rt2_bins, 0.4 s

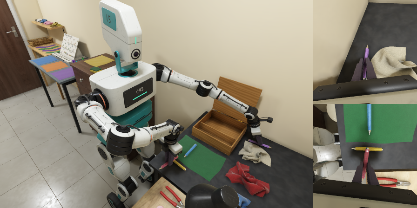R 365 -19 62, -1 -1 -100, 98 -19 0, 15. L 699 509 27, 38 29 -88, 42 -90 -11, 11. Base. Camera 717 -525 883, -54 62 -58, 75 66 0

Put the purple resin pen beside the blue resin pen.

0 128 128 128 128 128 128 235 128 128 128 128 129 129 234 128 128 128
